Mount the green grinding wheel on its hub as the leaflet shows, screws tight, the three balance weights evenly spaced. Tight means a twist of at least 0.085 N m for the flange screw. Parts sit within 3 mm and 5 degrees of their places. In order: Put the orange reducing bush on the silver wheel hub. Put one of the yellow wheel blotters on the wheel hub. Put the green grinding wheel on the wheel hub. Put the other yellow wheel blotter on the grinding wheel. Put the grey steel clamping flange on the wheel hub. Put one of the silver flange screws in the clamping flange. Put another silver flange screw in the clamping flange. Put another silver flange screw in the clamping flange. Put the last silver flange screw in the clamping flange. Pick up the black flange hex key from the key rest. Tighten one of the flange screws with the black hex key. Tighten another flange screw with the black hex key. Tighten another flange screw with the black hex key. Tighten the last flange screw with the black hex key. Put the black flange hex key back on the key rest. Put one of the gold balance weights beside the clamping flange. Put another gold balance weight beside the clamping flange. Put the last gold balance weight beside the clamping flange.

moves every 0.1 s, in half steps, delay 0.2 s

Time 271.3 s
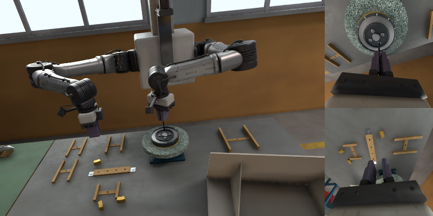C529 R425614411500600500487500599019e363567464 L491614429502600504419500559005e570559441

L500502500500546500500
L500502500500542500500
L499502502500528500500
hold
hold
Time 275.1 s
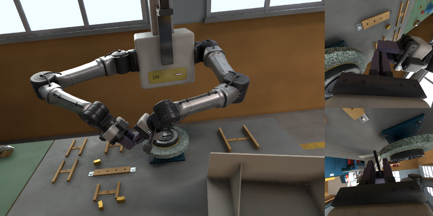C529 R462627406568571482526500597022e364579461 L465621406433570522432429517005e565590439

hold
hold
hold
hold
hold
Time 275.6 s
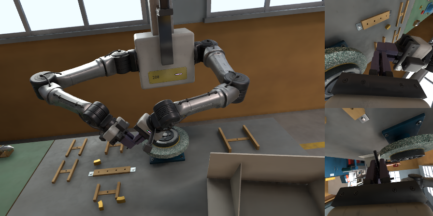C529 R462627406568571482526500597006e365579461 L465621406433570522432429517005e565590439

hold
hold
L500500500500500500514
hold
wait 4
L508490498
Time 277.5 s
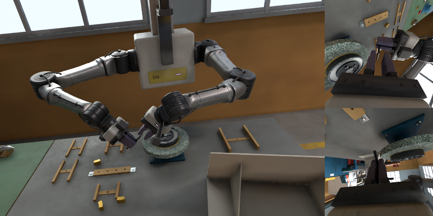C529 R462627406568571482526500597005e365579461 L472613403433570522432429517019e571587439

L494506503495496502500
L497504501
hold
hold
hold
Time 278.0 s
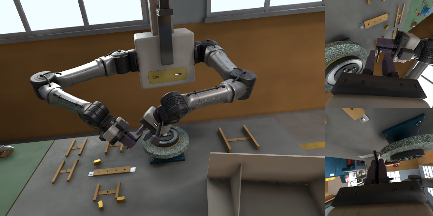C529 R462627406568571482526500597005e365579461 L471614404432571518432429518022e571587440

hold
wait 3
L489510503e494498499
L479520505e485504498
L477522505503500499500e480508498
L478520506
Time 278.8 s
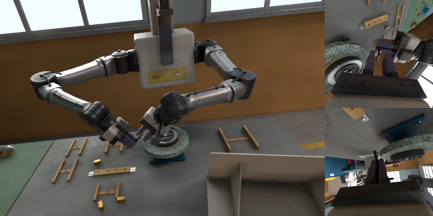C529 R462627406568571482526500597005e365579461 L471615404432571518432429518022e571587439

L483520506
L484518505
L489512503
hold
hold
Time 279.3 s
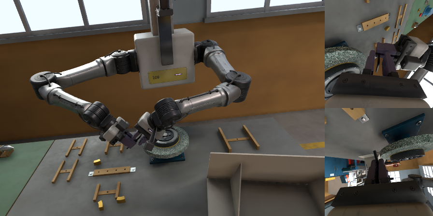C529 R462627406568571482526500597005e365579461 L465620405432571519432429518022e566590439

L503500499500498500478
hold
hold
hold
hold
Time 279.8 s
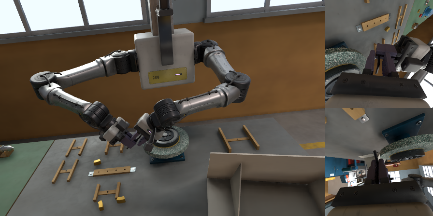C529 R462627406568571482526500597005e364579461 L465621405432571519431429517015e566590439

hold
hold
hold
R500500500500500500514
hold
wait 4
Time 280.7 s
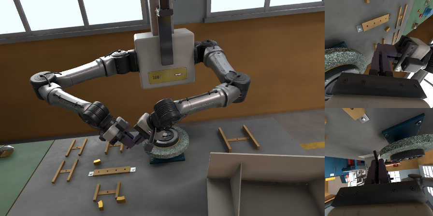C529 R462627406568571482526500597008e364579461 L465621405432571519431429517005e566590439

R492490502
R477474505
R466464508
R463464509
R475472509
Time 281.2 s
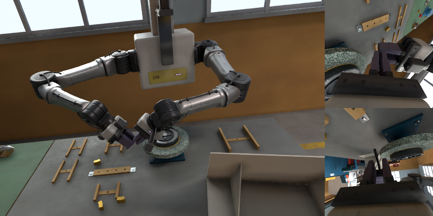C529 R460624406568571482526500597019e363579463 L465621405432571519431429517005e566590439

R488486505
hold
hold
hold
L502482501498498499500
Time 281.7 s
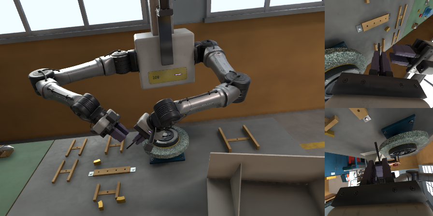C529 R454619408568571482526500597019e360577468 L465621405432571519431429517005e566590439

L507466504498492495500
L524464511496470482500e533432498
L540472518497444469500e546394503
L554476523501430462500e536372509
Re501494498 L560480528507424458500e517374514
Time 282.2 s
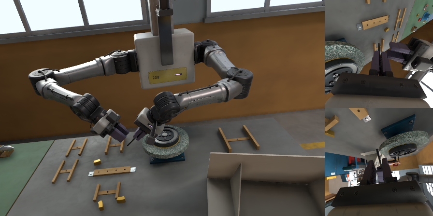C529 R454619408568571482526500597019e360577468 L468615407436577507423436507005e572577439

L564480533513418455500e501384519
L572476540522410453500e486392522
L577478547531406453500e481412522
L575482551537408461500e488436518
L560494545534424471500e493464512
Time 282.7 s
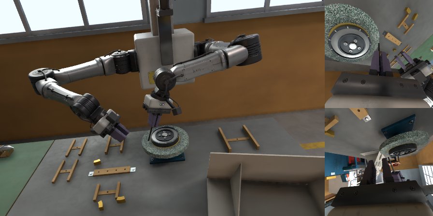C529 R454619408568571482526500597019e360577468 L485609416477596484424472441005e573547444

L537508528523450483500
L516518516514474492500
L505514507
hold
hold
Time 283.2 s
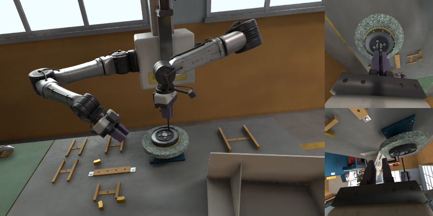C529 R454619408568571482526500597019e360577468 L496609424500600499459499409005e573543446

hold
hold
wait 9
L500512500500494500500
L500520500500490500500
L502520501
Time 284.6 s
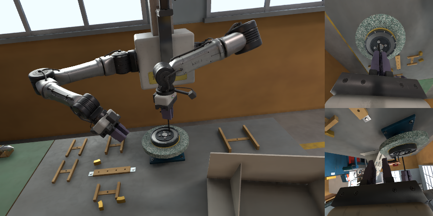C529 R454619408568571482526500597019e360577468 L496611424500600500461500408005e572544445

L501512498
L501508498
L500506500
L500504500500506500500
L500504500500512500500
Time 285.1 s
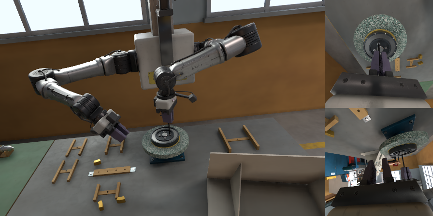C529 R454619408568571482526500597019e360577468 L496614424500600500463500407005e572546445

L500504500500524500500
L502504501500536500500e503504499
L502504501500540500500
L502504501500538500500
L500504500500526500500
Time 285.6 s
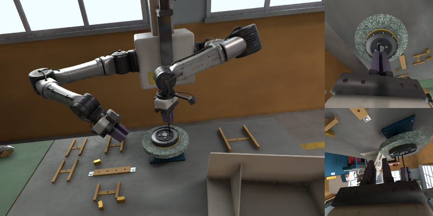C529 R454619408568571482526500597019e360577468 L496614424500600500443500418005e573547444

hold
hold
R503492499500490500503 L500502500498488499500
R508482498500480500500 L500500500498476499500
R513472498500468500500 L500494500500480500500
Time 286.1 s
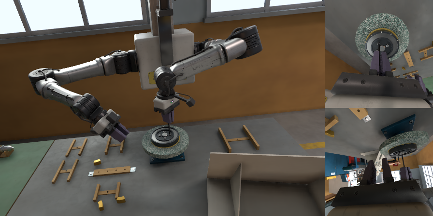C529 R454619408568571482525500597019e360577468 L496614424500600500436500423005e573548444

R515466497500460500500 L500484500
R518460496500452500500 L500472500
R520456497500448500500 L498466499499502502500
R523456499500448500500e541486450 L494464494489508508500e509478509
R525462500500450500500e544484449 L483468489478514515500e515478510
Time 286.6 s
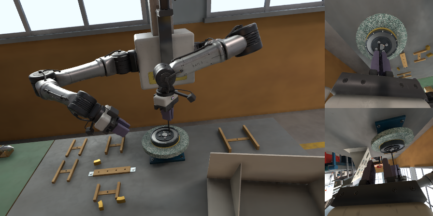C529 R458610407570571507490500600022e364576461 L496610424500600500445500416005e573546445

R528476504500456500500 L468486484467526527500e521494507
R527492508500464500500 L453506478458536539500
R527512513500478500500 L445518479453540547500
R526524515500490500500 L444522481456540551500
R523526513 L450520486464536549500
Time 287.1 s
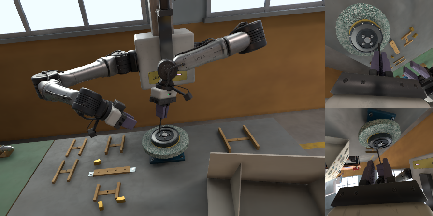C529 R465604409562571534452500588022e376574448 L487607419470591473432459439005e579547446

R518520510 L460516489472530542500
R511512506 L476508494483518527500
L490504497493508512500
hold
R500500500
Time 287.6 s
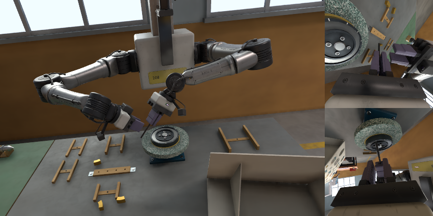C529 R469609411561571535451500587022e377576447 L478610417439571465438430465005e586560444

hold
hold
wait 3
R511514506
R518524512502502501500
R522528514e506504494
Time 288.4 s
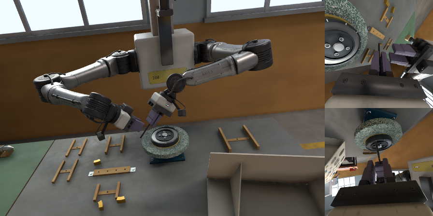C529 R470609411561571535451500587022e378577446 L478610416438571466439429465005e586561444

R519524511
R518520510
R516520509
R511512506
hold
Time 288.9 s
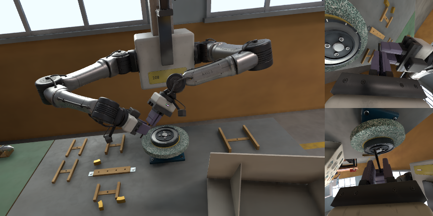C529 R475615414561571535451499587022e379578445 L478610416438571466439429465005e586561444

hold
R500500500500500500478
hold
hold
hold
hold
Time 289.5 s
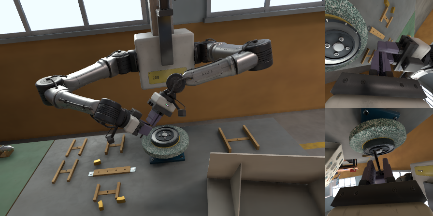C529 R476616415561571535451499587022e380579445 L478610416438571466439429465005e586561444

hold
hold
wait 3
L500500500498500499514
hold
hold
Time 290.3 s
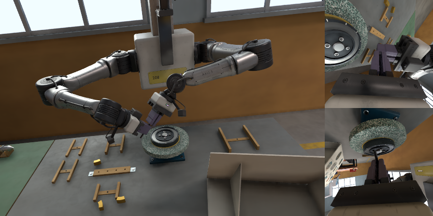C529 R476616415561571535451500587005e380579445 L478610416438571466439429465005e586561444

hold
hold
hold
L507492504
L521476512
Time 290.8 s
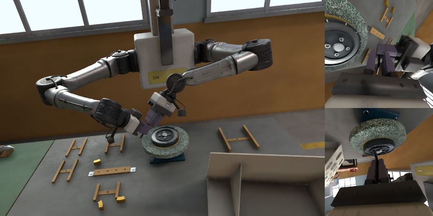C529 R476616415561571535451499587005e380579445 L478610416438571465438429466019e586561444

L532464517e533468518
L533462518e534466521
R500500500 L525472514
hold
L501496503
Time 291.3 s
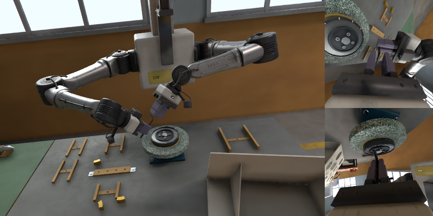C529 R476616415561571535451499587005e380579445 L485603420438571465438429466019e592555447

hold
hold
R489484494 L516496509507500488500
R478470486500504500500 L533492518515498474500
R471472477498524504500 L553484529524498456500
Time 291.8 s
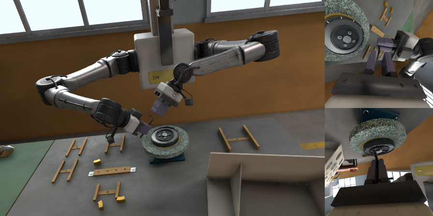C529 R475615415561571535451499587005e379578445 L487602421441573467436432464019e593552449

R473490471497546510500 L570480539532500442500
R471508466496568516500e466472536 L578476545537500438500
R468520462497582519500e466466536 L577476547537500438500
R467524461499586518500 L563478539530502450500
R468528462502586517500 L545482527520502463500
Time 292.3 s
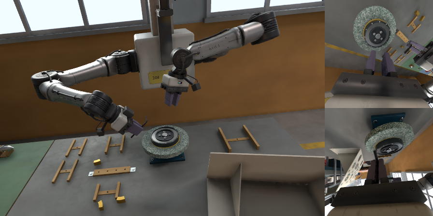C529 R468613407563577508488499599005e373574450 L502597430477596487416474452019e591539453

R469532465505588519500 L525490514512500479500e485480503
R467534465508590518500
R466532467512590516500 L502500501
R467534468515590515500 L500502500501500498500
R466534470517592511500
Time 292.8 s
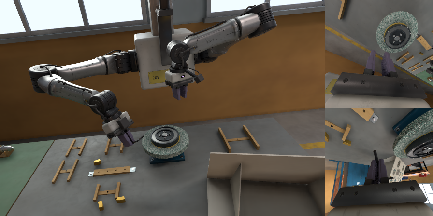C529 R459622398539587469563499577005e371568453 L510594435499600500413499451019e588532455

R467534473518592510500 L501500498
R466534474519590506500e536500467
R468534475520590502500e535500469
R470532476519590499500e531506474
R470534479520590497500e530514475
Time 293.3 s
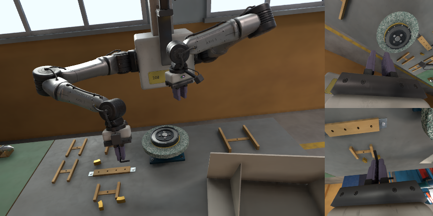C529 R449631390500595468600499497005e381568444 L510594435500600500413500451019e588532455

R473536478520590493500e525518480
R475534479517590489500e520518484
R477534480514590487500
R478534478510588485500
R479536479509586484500
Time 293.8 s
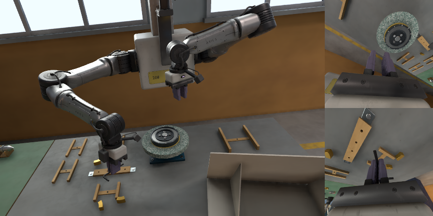C529 R443640385489599489571500430005e386572440 L510594435500600500413500451019e588532455

R481536480507584483500
R488534484503562486500
R493532492500536491500e500514500
R497524496499516497500
hold
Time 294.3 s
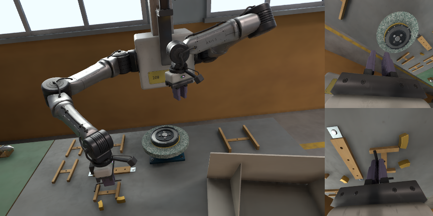C529 R439649380499600500510500401005e387580439 L510594435500600500413500451019e588532455

R500502500
hold
hold
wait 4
R500508500
R500516500501500498500
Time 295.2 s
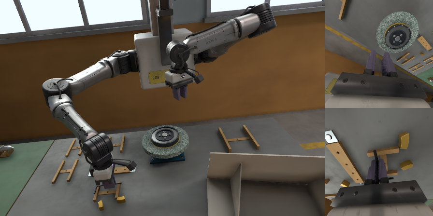C529 R438651380500600500506500400005e387581439 L510594435500600500413500451019e588532455

R500516500
R500510500
hold
hold
R500502500500500500513
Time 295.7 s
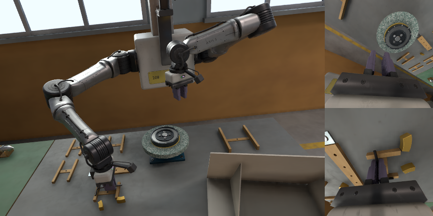C529 R438654380500600500506500400005e388582438 L510594435500600500413500451019e588532455

hold
hold
R500502500
hold
hold
R500490500
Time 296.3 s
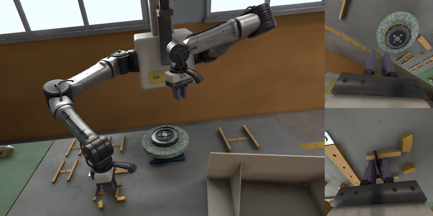C529 R438654380500600500506500400018e388582438 L510594435500600500413500451019e588532455

R500470500
R500456500
R500452500
R500464500
R501482498
hold
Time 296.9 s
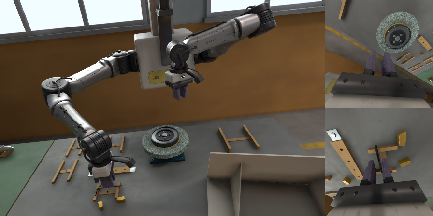C529 R438645380500600500506500400018e386578439 L510594435500600500413500451019e588532455

hold
hold
R515498485500498500508 L519500499
R533494470 L540500497
R557490451e562494461 L567500491
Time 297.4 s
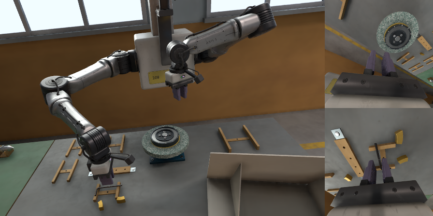C529 R438644379500600500506500400018e386578439 L510594435500600500413500451019e588532455

R567492441500498500500 L586500488
R555508450 L598500488e581514540
R533526470 L602500490e580514546
R511526488499500502500 L601500492e578516550
R502512496 L600500489e573522550
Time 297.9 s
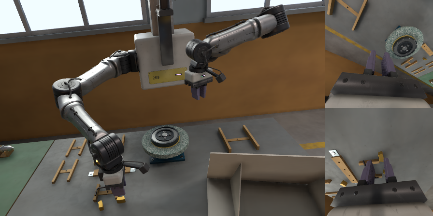C529 R452645367500600501508501400026e404580430 L534594432500600500413500451019e608536465

L598500488e566522550
L591500489e556522547
L573500492e543518538
L551500494e528512527
L525500496
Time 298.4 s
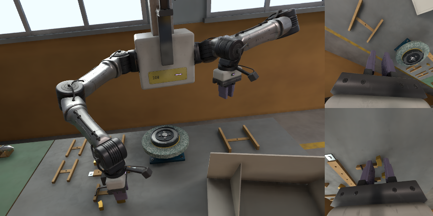C529 R453647366500600500508500400026e405581429 L556594430500600500413500451019e622541475

L508500498
hold
hold
hold
R500516500500498500500
R499530502
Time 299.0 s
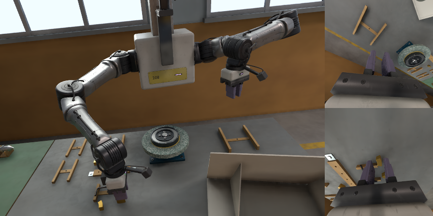C529 R453647366500600500508500400026e405581429 L561594429500600500413500451019e626542479

R501534503
R501526503
R500518500
R498512499
R500506500
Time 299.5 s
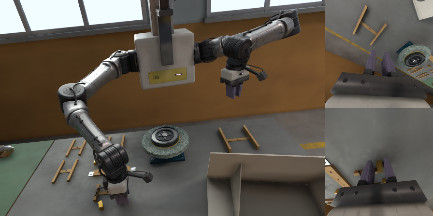C529 R453653366500600500509500400026e406584429 L561594429500600500413500451019e626542479

hold
R500500500500500500474
hold
hold
hold
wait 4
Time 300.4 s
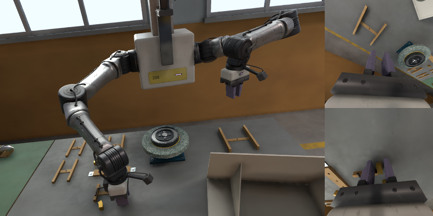C529 R453654366500600500509500400026e406585429 L561594429500600500413500451019e626542479

hold
hold
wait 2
R500480500
R502456501500498500500
R505426503500496500500e490460501
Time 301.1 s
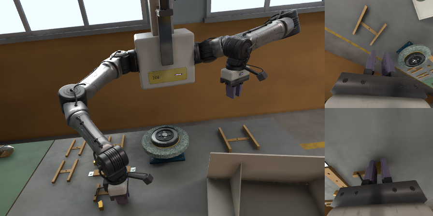C529 R453654366500600500509500400014e406585429 L561594429500600500413500451019e626542479

R512412511500490500500e485452503
R532416534500476500500e485452506 Le498498499
R553436557500466500500e491462504
R569458574502460501500e495472504
R575472580503458499500e505482498
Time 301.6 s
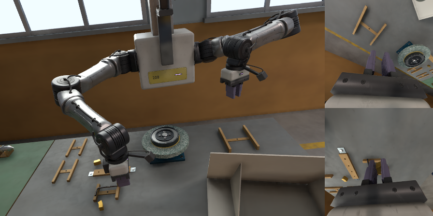C529 R457635371500600499521500402014e403575430 L561594429500600500413500451019e626542479

R576482581503458499500e511484497
R576482581500458500500
R575486583500458500500
R576484581500458500500
R578484582502458501500
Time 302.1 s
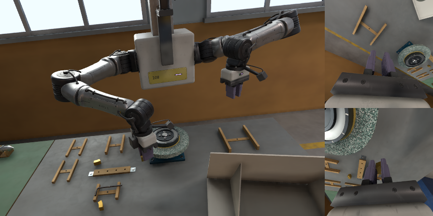C529 R478628395500600499559500419014e406569429 L561594429500600500413500451019e626542479

R576482581503458499500
R575486580501460498500e553484486
R570492575500462500500
R553508557500472500500
R533520535501482498500
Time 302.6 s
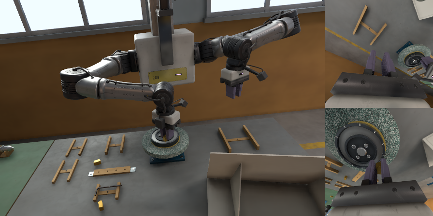C529 R497624414500600500583500444014e415566426 L561594429500600500413500451019e626542479

R514518517
R504510505500498500500
R500504500
hold
hold
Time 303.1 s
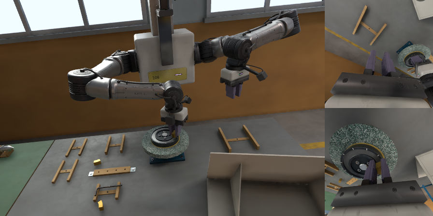C529 R503627421500600500589500454014e422568425 L561594429500600500413500451019e626542479

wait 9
R498504499500496500500
R496508498499494502500
R496510498
R500508500
R500510500
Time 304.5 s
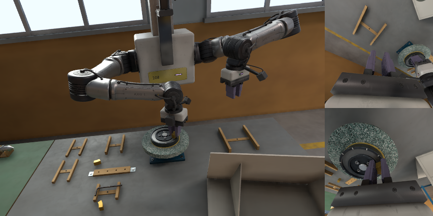C529 R502628420500600500590500455014e422568425 L561594429500600500413500451019e626542479

R500514500
hold
hold
R500504500500500500510
R500504500500500500508
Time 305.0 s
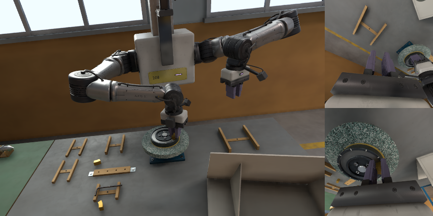C529 R502630420499600499590500456014e422569424 L561594429500600500413500451019e626542479

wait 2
R500502500
hold
R500496500
R500480500
R500462500
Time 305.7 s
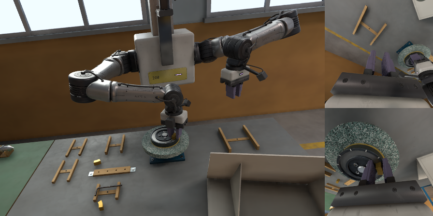C529 R502630420499600499590500456022e422569424 L561594429500600500413500451019e626542479

R500454500
R500456500
R500472500
hold
hold
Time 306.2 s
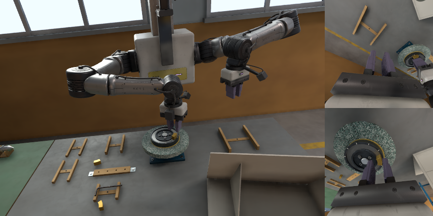C529 R502621420500600499590500456022e422565425 L561594429500600500413500451019e626542479

hold
R483506486500494500504
R463512468500486500500
R439518448500480500500e450510511
R426522436500474500500e441510515
R417524431500470500500
